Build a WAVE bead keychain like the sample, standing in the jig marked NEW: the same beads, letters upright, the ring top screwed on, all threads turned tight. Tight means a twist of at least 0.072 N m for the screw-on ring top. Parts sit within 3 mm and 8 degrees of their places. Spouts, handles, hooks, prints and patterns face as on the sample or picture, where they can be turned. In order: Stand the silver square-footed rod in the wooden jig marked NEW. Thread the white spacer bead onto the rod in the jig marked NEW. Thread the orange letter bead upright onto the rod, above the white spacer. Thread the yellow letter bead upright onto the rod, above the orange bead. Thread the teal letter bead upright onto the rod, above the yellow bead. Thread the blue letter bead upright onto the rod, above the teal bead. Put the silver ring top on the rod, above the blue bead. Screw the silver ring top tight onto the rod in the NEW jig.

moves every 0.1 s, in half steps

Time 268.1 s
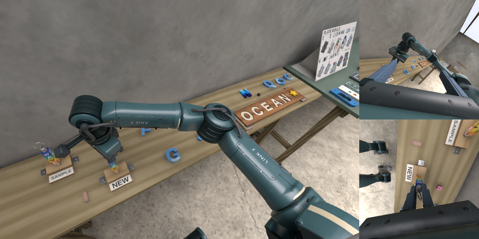C550 R456633310500600500423500564014e530589317 L446577251551507586581462455110e423636162

R500500500500552500500
R500500500500538500500
R500500500500530500500
R500500500500518500500
hold
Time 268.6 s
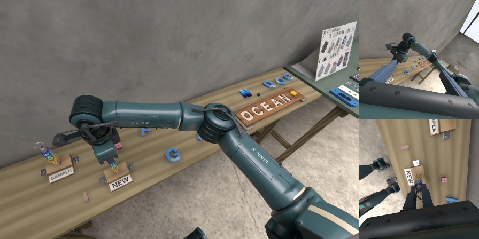C550 R456633310500600500448500586014e530589318 L446577251551507586581462455110e423636162

hold
R500500500500526500500
R500500500499552502500
R500500500499560502500
R499500502500552500500
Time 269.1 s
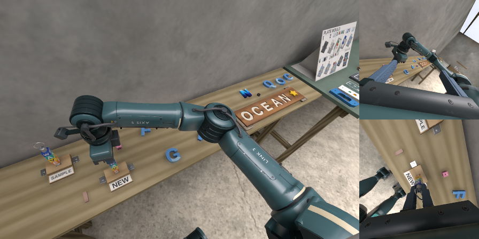C550 R456633310500600500474500597014e530589318 L446577251551507586581462455110e423636162

R499500502500542500500
R499500502500534500500
R500500500500520500500
R500500500
hold
